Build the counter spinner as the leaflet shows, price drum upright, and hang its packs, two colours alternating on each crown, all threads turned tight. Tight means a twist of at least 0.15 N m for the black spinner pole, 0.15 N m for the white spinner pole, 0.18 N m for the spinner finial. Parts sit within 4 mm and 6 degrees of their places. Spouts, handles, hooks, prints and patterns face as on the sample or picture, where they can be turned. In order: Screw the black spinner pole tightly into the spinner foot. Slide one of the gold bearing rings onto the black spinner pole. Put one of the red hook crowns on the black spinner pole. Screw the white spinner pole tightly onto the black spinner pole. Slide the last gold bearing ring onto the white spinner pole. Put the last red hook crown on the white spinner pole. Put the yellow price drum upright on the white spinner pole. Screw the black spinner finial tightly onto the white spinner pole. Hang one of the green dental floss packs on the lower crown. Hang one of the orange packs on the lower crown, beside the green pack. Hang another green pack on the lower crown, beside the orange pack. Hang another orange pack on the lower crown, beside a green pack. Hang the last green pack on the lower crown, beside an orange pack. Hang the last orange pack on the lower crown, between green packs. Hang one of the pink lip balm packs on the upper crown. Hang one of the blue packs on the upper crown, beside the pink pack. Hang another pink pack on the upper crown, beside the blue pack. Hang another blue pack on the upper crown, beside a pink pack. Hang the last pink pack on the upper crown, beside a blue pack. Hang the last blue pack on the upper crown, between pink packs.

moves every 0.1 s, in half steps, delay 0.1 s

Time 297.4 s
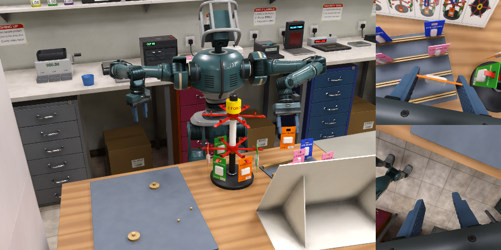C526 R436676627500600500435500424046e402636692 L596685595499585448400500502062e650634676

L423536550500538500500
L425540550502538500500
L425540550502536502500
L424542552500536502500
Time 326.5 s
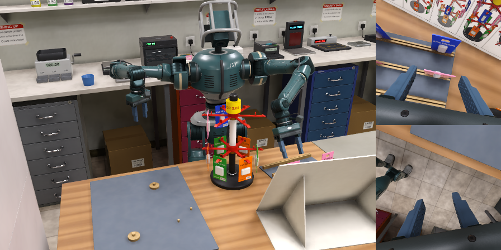C526 R436676626500600500435500424046e402636693 L600702572520586452408500461071e629629658

hold
hold
hold
L496516497
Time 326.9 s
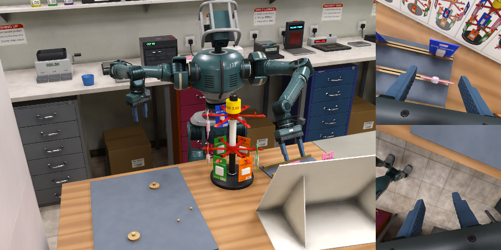C526 R436675627500600500435500424046e402636693 L601703570520585452408499461071e627631657

L494534497
L496546499
L498546500
L500536500500502500500
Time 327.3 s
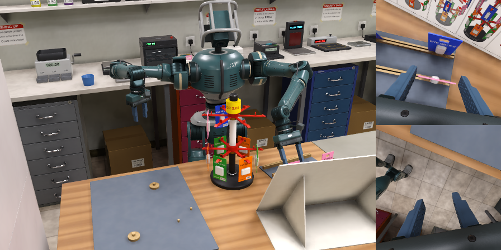C526 R436676626500600500435500424046e402636693 L600710570520585452408499461071e626634656

L500526500
L500514500
hold
hold
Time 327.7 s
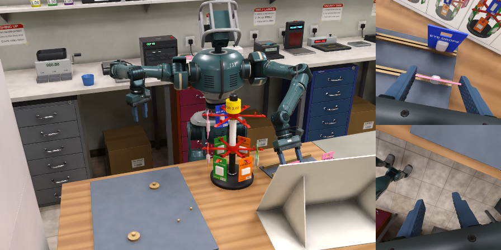C526 R436676627500600500435500424046e402636693 L600715570520585452408499462071e625637655

L500498500500500500497
L500498500500500500496
hold
L500500500500500500497
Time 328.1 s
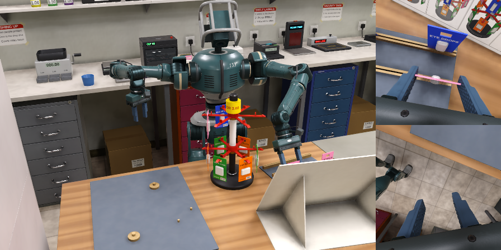C526 R436676627500600500435500424046e402636693 L600715570520585452408499462067e625637655

hold
L500500500500500500497
hold
hold
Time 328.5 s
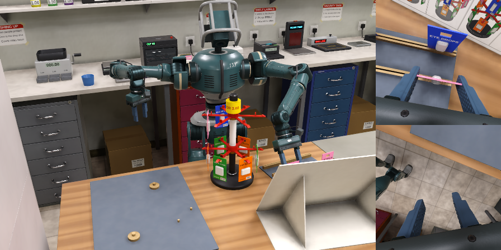C526 R436676627500600500435500424046e402636693 L600715570520585452408499462062e625637655

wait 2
L500478500500500500497
L500452502500500500496
L497436508500504500508
L490436517500508500500
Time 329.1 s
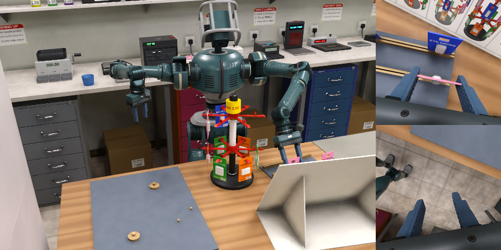C526 R436676626500600500435500424046e402636692 L600708570519585451407499462061e626635656

L479442535500520500500
L467450552502530500500e536458535
L461454561502536500500e537460539
L459456563500538500500
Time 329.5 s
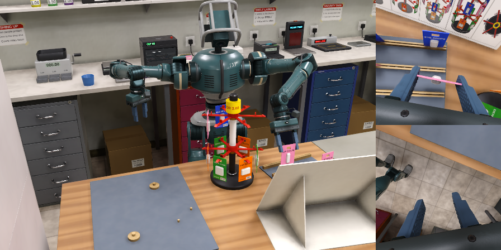C526 R436675626500600500435500424046e402636692 L594696579511585449402499478062e632627661

L459458563500536500500
L457456563502536498500
L457454563502538498500
L457456561502536500500
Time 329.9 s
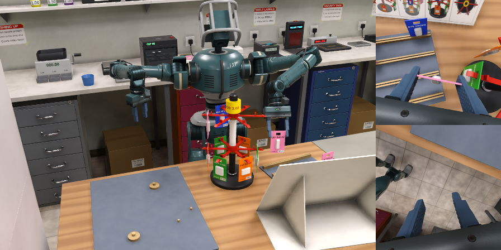C526 R436676627500600500435500424046e402636692 L585686592497585448400500506062e640621670

L453454560502536500500
L452456558500536500500
L448456557500538500500
L446456555502536500500e504482517
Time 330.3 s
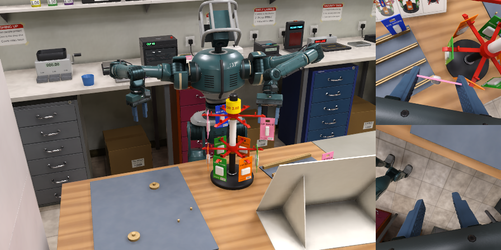C526 R436676627500600500435500424046e402636693 L576676605483585450405500532062e644618676

L444456553502536500500e498480512
L445456549500534500500
L456466540500528500500
L470476528502520500500
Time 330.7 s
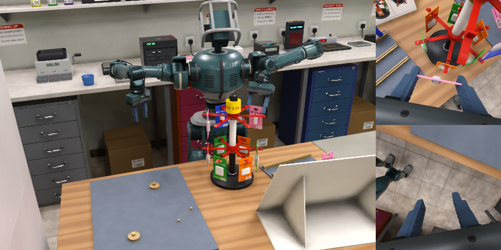C526 R436676627500600500435500424046e402636692 L564667616471585456417500556062e644614679

L484488516502512500500
hold
hold
L500500498
L499498496
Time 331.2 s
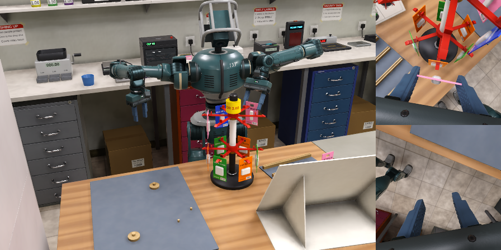C526 R436676627500600500435500424046e402636692 L561664619468585459421500562062e644614679

L490490485
L482484471500502500500
L476486466
L476494468
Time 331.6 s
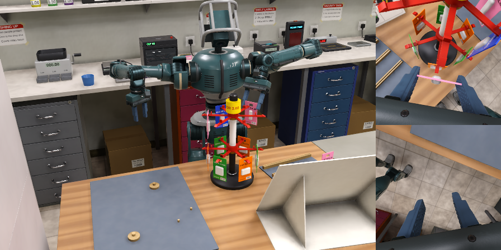C526 R436675627500600500435500424046e402636693 L559662616468586460421500562062e641613676

L478498471
L479502475
L482508483498498500500
L485512492498494502500e483492492
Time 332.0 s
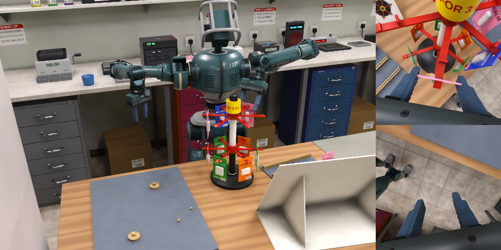C526 R436676627500600500435500424046e402636693 L554662610468586460422500562062e636613671

L486510498500488502500
L485504504500482500500
L483504510500476500500
L478502511500470500500
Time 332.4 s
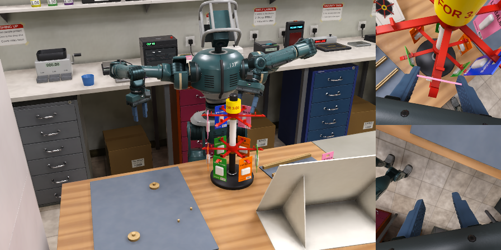C526 R436675627500600500435500424046e402636693 L551664609471585457417499555062e632610670

L474500513500466500500
L470502512498464500500
L468502510498464500500e440464494
L469500508500464500500e436468493
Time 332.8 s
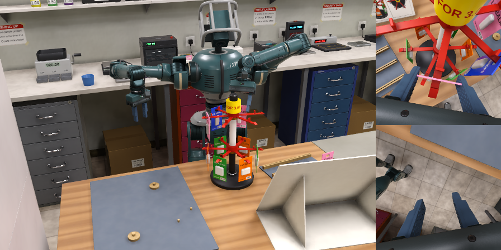C526 R436675627500600500435500424046e402636693 L546664612482585451406500534062e623604668

L469500504500464502500e434474493
L467500502500462502500
L467498502500462502500
L468496500500464500500
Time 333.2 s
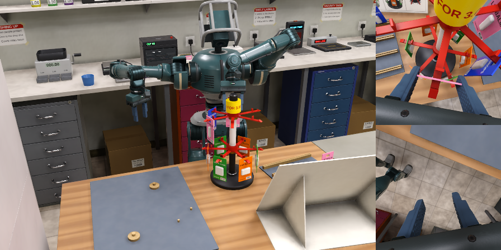C526 R436676627500600500435500424046e402636693 L539664613496585448400500507062e609598667

L468494496500464500500
L468494496500464502500
L469496494498464502500
L471498492498466500500
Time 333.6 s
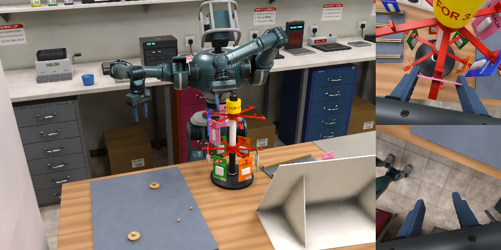C526 R436676627500600500435500424046e402636693 L532663613510586449402500480062e594596666

L477500491500472500500
L485500494500482500500
L492500497500490500500
hold
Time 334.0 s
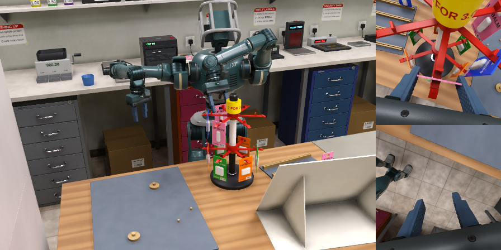C526 R436676626500600500435500424046e402636692 L527663611521585452408500460062e583597665

hold
hold
L504502503
L507504507500502500517
hold
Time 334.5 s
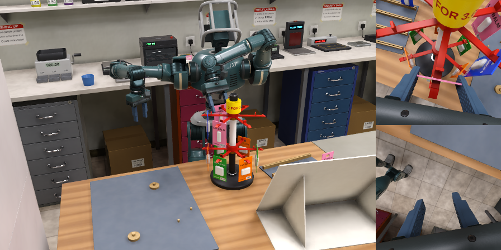C526 R436676627500600500435500424046e402636693 L527663611521585453409500458062e582598665

L502500502
hold
L497498504
L491492523
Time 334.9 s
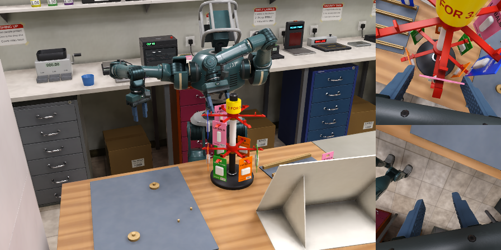C526 R436676627500600500435500424046e402636693 L528664612521585452409500459079e583597665

L484488546
L494488560e502472527
L515492565
L553502558
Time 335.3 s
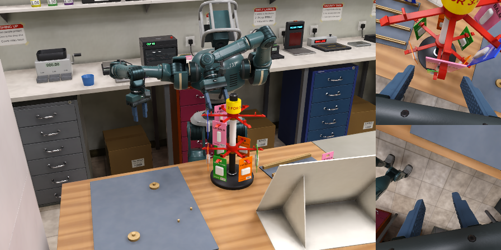C526 R436676627500600500435500424046e402636693 L526662620521585452409500459079e583594668

L585514546
L600526520
L602532496500500500497
L601534483e584510509
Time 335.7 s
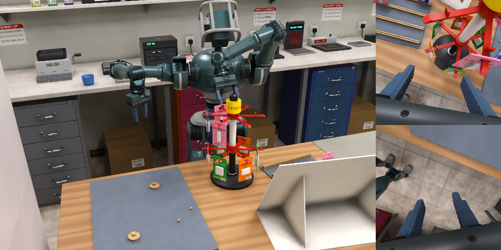C526 R436675627500600500435500424046e402636693 L541664629521585452409499459079e598590672

L602536480e583514513
L600534479e581520513
L598536477502502500500e581526515
L595536467
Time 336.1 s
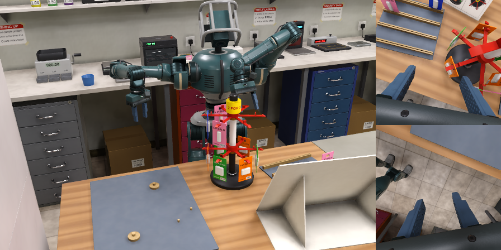C526 R436676627500600500435500424046e402636693 L563671625521585452409499460076e616593675

L589538452
L575538436e554558485
L561538422500500498497e542562475
L550536412500500498497e527568467
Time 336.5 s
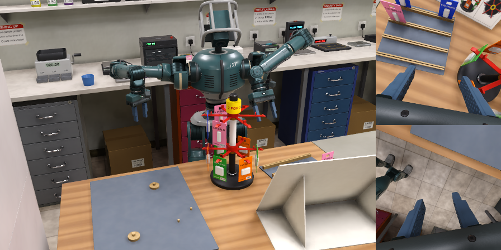C526 R436675627500600500435500424046e402636693 L581680615520586452408499460076e631602675

L541534407e511560465
L537534406e498546467
L537534404e486538466
L535534404498502500500e479536465
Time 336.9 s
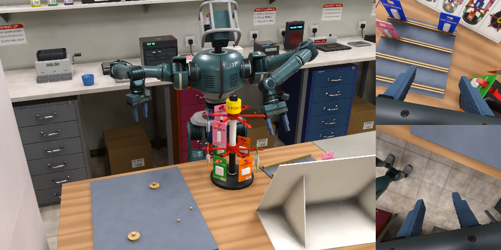C526 R436675627500600500435500424046e402636693 L591688596520586453408500460073e634615668

L533532404
L534532402
L532532401
L531532405
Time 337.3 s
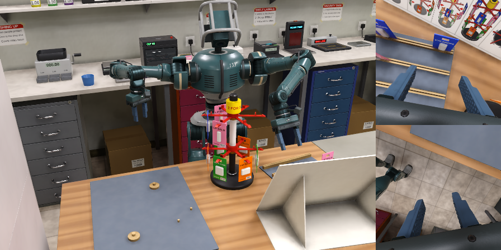C526 R436676627500600500435500424046e402636693 L600695575520585452408500461073e628624660

L529528409
L520522424
L514516443500502502500
L504506470
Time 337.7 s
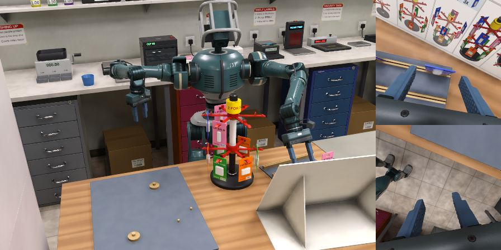C526 R436676626500600500435500424046e402636693 L607702556521585452408500461073e619637652

L499500490
L496498497498500500500
hold
L498502500
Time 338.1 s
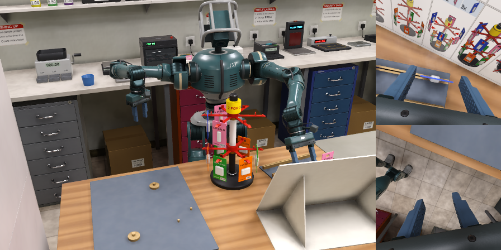C526 R436675627500600500435500424046e402636693 L607703553520585452408500461073e615640650

L498516498
L500532498
L498544498
L500544498
